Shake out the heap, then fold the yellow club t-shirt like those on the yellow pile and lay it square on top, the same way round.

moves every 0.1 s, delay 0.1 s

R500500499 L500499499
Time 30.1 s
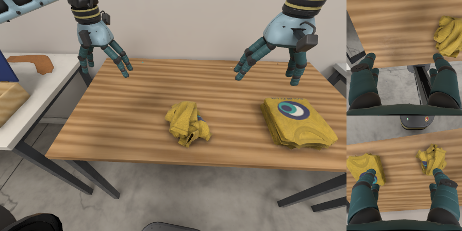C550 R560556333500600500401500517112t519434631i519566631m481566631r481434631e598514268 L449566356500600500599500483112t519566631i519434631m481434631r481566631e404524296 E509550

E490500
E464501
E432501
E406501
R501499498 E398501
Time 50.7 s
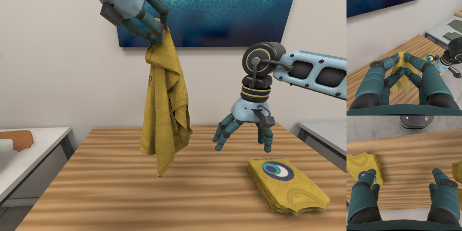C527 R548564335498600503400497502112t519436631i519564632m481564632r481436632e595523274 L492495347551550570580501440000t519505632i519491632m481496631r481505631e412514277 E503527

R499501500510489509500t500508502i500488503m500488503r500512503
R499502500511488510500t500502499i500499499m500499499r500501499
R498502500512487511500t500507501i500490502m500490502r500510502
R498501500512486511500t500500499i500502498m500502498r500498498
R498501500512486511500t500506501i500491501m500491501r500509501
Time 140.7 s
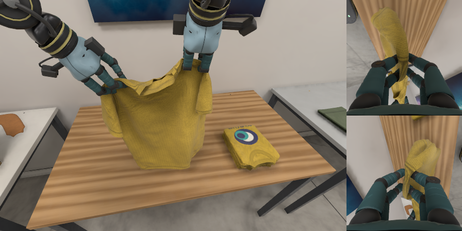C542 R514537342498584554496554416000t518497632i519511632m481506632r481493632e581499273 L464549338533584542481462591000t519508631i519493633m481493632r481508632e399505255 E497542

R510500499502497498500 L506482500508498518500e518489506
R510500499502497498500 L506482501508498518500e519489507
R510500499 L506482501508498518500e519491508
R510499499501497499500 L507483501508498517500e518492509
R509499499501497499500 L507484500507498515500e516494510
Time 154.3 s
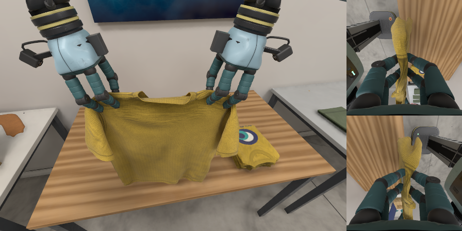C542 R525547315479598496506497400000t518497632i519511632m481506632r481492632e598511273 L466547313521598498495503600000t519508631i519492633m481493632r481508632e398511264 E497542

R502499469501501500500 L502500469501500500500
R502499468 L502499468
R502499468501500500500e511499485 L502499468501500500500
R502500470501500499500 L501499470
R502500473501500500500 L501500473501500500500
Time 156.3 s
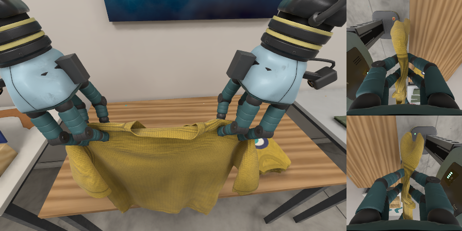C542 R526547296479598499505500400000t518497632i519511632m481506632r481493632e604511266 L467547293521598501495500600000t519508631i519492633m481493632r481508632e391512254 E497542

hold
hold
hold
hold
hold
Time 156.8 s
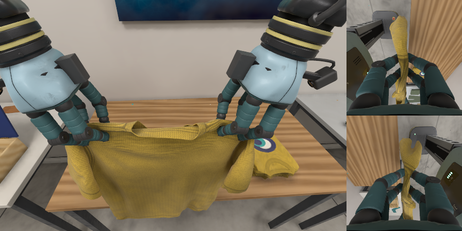C542 R526547296479598499505500400000t518497632i519511632m481506632r481493632e605511265 L467547293521598501495500600000t519508631i519492633m481493632r481508632e391512255 E497542

hold
hold
R501503499e500503500 L500503499e500503500
R501508499e500509500 L501508499e500509501
R500516499e500516501 L500516499e500516501
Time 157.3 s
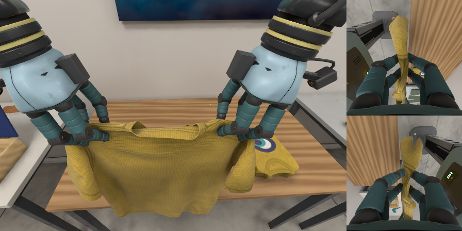C542 R526547296479598499505500400000t518497632i519511632m481506632r481493632e605512265 L467547293521598501495500600000t519508631i519492633m481493632r481508632e391512255 E497542

R500523499e500522501 L500523499e500522501
R500530499e501527501 L500530499e499527501
R500531498e501529501 L500531498e499529501
R500530498e500529501 L500530498e500529500
R500529498e500529501 L500529498e500529500
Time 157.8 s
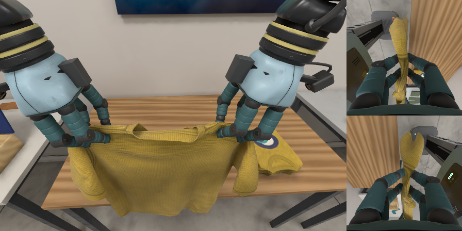C542 R526549296479598499505500400000t518497632i519511632m481506632r481493632e605513265 L467549293521598501495500600000t519508631i519492633m481493632r481508632e391513255 E497542

R500529499e500529500 L500529499e500529500
R500528499e500529500 L500528499e500529501
R500528499e500529500 L500528499e500529501
R500527499e500528500 L500527499e500528500
R500527498e500528500 L500527499e500528500
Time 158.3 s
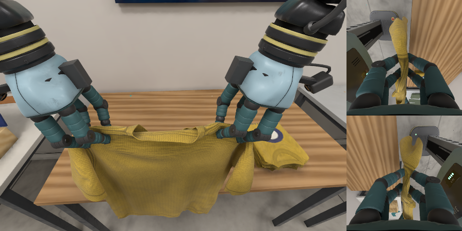C542 R526549296479598499505500400000t518497632i519511632m481506632r481493632e605513265 L467549293521598501495500600000t519508631i519492633m481493632r481508632e391513255 E497542

R501527498e500528500 L500528498e500528500
R501528498e500528501 L500528498e500528500
R500527499e500528501 L500527499e500527500
R500526499e499527501 L500526499e500527500
R500525499e499527500 L500525499e501527500
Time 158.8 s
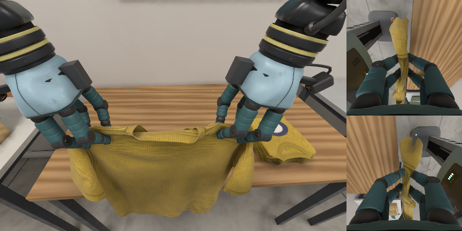C542 R526549296479598499505500400000t518497632i519511632m481506632r481493632e605513265 L467549293521598501495500600000t519508631i519492633m481493632r481508632e391513255 E497542

R500522499e498526500 L500521499e502527500
R500516499e498520500 L500515499e502521500
hold
hold
L500501498
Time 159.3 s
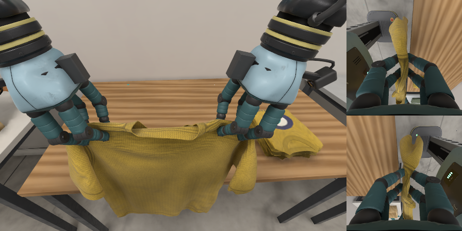C542 R526547296479598499505500400000t518497632i519511632m481506632r481493632e605511265 L467547293521598501495500600000t519508631i519492633m481493632r481508632e392511255 E497542

hold
hold
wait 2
E501504
E505521
E510543
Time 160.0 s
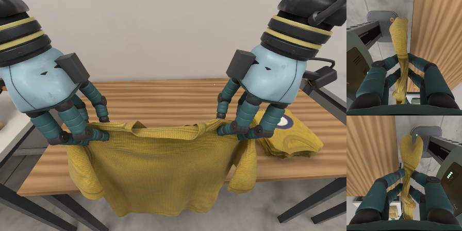C542 R526547296479598499504500400000t518497632i519511632m481506632r481493632e605511265 L467547293521598501495500600000t519508631i519492633m481493632r481508632e392511255 E497543

E513557
E511549
hold
hold
hold
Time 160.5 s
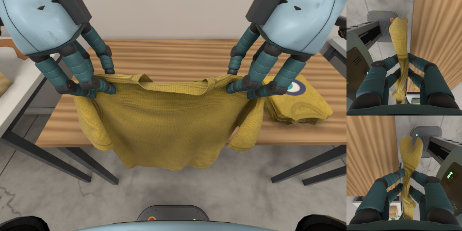C555 R530543298479598500499500400000t518497632i519511632m481506632r481493632e607507262 L470543298521598500500500600000t519508631i519492633m481493632r481508632e393507264 E500555

hold
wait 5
R501504500 L500505500
R501510502 L500511502
R501518505 L501519505
R501525508 L501525508
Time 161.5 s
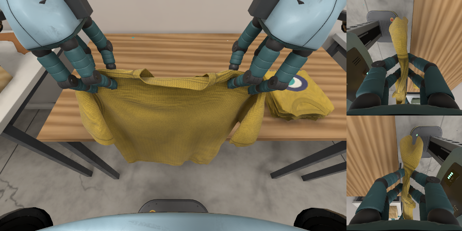C556 R530544299479598500499500400000t518497632i519511632m481506632r481493632e607507263 L471545299521598500501500600000t519508631i519492633m481493632r481508632e393508265 E500556

R501531511 L501530511
R502533513 L501533514
R502533515 L501534516
R502532517 L501533517
R503530518 L501530518e504504511
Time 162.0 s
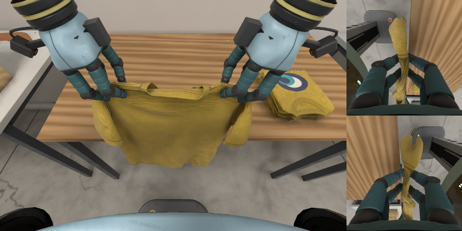C556 R530557304479598500499500400000t518497632i519511632m481506632r481493632e608511267 L471557304521598499501501600000t519508631i519492633m481493632r481508632e393511269 E500556

R503527519 L501527520
R503523521e496504510 L502523521501500501500
R502520523 L502519523
R502517526501500499500 L501517525502500501500
R502515528 L501514529
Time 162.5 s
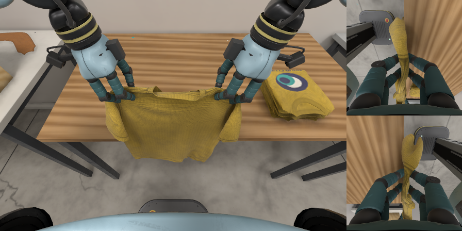C556 R531567313479598500499499400000t518497632i519511632m481506632r481493632e607513271 L472567313520598499501501600000t519508631i519492633m481493632r481508632e396512274 E500556

R501513531502500499500 L500513531502500501500
R500511533 L500511534
R500510536502501499500 L500511536
R500510537 L500510537502500501500
R500510538502500499500 L500510538
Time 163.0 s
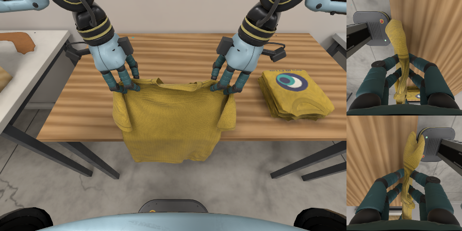C556 R532572326480598501499501400000t518497632i519511632m481506632r481493632e602515278 L472573327519598500501499600000t519508631i519492633m481493632r481508632e401514282 E500556

R499510538502500499500e481502519 L499509538e518503518
R499510538502500499500 L499510537502499501500
R499510537 L499510536
R499511535502500499500 L499512535
R500513533 L500513533502500501500
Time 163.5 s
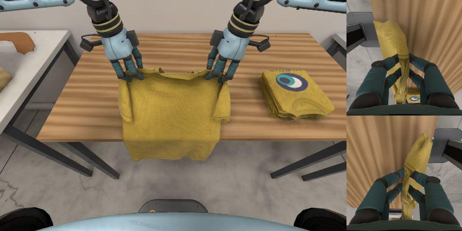C556 R532577342482598502499502400000t518497632i519511632m481506632r481493632e594517286 L472577342518598502501498600000t519508631i519492633m481493632r481508632e408516289 E500556

R500515531502500499500 L500515531
R500517529 L500517529502500501500
R500519528502501499500 L500519528
R500521526 L500521527501499501500
R500523526501500498500 L500523526501500501500
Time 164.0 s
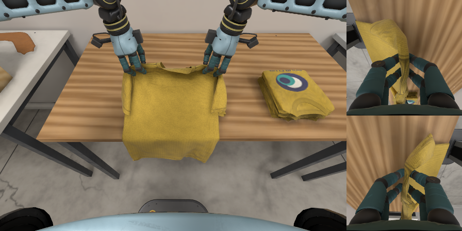C556 R532584354483598503499503400000t518497632i519511632m481506632r481493632e588522293 L472584355517598503501497600000t519508631i519492633m481493632r481508632e415522295 E500556

R500524525 L500524525501500502500
R500526525501500499500 L500526524
R500527524 L500527524
R500529523502500499500 L500529523502499501500
R500530522 L500530522
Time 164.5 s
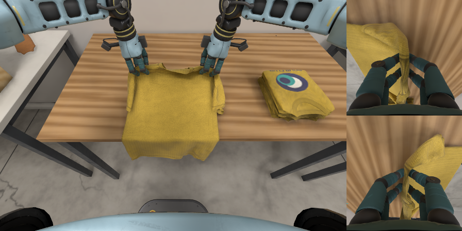C556 R532594365484599504499504400000t518497632i519511632m481506632r481493632e580529299 L472594366515599503501497600000t519508631i519492633m481493632r481508632e423529301 E500556

R500529520501500498500 L500529520502500501500
R500527518 L500527518
R500522514 L500522514501500501500
R500517510 L500517510
R500511505 L500510505
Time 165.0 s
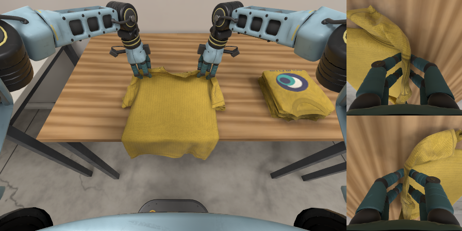C556 R532606373486599504499504400000t518497632i519511632m481506632r481493632e573537302 L472606373514599504500496600000t519508631i519492633m481493632r481508632e430537304 E500556

hold
hold
R500499499501500500500 L500500499501500500500
hold
hold
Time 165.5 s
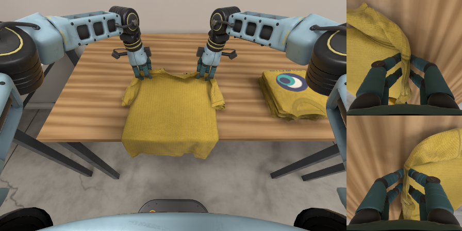C556 R532608374486599505499505400000t518497632i519511632m481506632r481493632e572538303 L472608375514599505500495600000t519508631i519492633m481493632r481508632e430538304 E500556

hold
hold
hold
L499499498
hold
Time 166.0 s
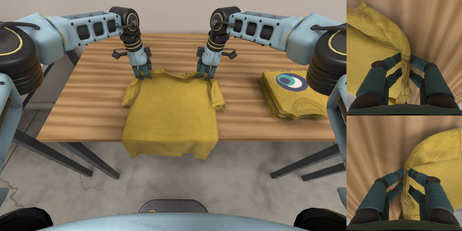C556 R532608374486599505499505400000t518497632i519511632m481506632r481493632e572538303 L472608375514599505500495600000t519508631i519492633m481493632r481508632e430538304 E500556

L499499499
hold
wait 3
B505500500
B513500500
B523500500
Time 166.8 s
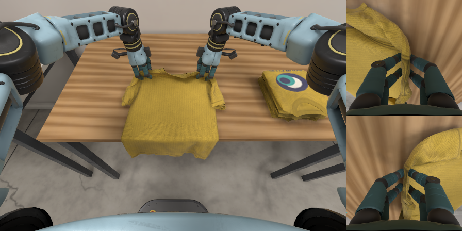C556 R532607375486599505498505400000t518497632i519511632m481506632r481493632e572539305 L472607375514599506500494600000t519508631i519492633m481493632r481508632e430539307 E500556

B531500500
B538500500
B543500499
R501499498 B547500499
B549500500
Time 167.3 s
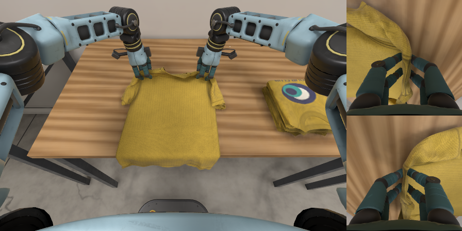C556 R532608374486599505498505400000t518497632i519511632m481506632r481493632e572539306 L472608375514599505500495600000t519508631i519492633m481493632r481508632e430539307 E500556

B549500500
B547500500
B544500499
B539500500
B531500500
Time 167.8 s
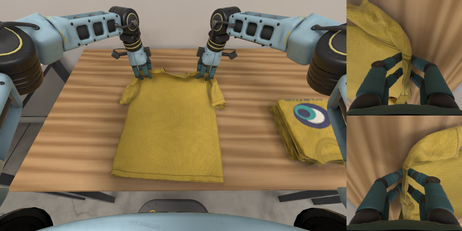C556 R532608374486599505499505400000t518497632i519511632m481506632r481493632e573538304 L472608375514599505500495600000t519508631i519492633m481493632r481508632e430538306 E500556

B523500500
B514500500
hold
hold
B500500500
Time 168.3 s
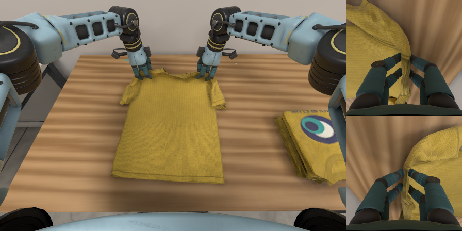C556 R532608373486599505499505400000t518497632i519511632m481506632r481493632e573538302 L472608374514599505500495600000t519508631i519492633m481493632r481508632e430538303 E500556

E500501
E500509
E500521
E500527
E500521
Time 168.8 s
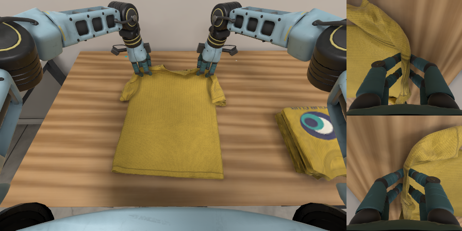C559 R532607375486599505499505400000t518497632i519511632m481506632r481493632e572538303 L472607376514599505500495600000t519508631i519492633m481493632r481508632e430538305 E500559

hold
hold
hold
hold
hold
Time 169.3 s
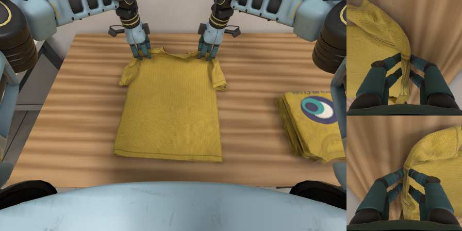C562 R532606376486599505499505400000t518497632i519511632m481506632r481493632e572537305 L472606377514599505500495600000t519508631i519492633m481493632r481508632e430537306 E500562

L500499498
hold
R500500499 L500501499
R500502500499500499500 L500503500499500501500
R500504501498500498500 L500505501498500502500
R499506502 L500506501498500502500
R500507503498500497500 L500506502498500503500
R499507502 L500506501
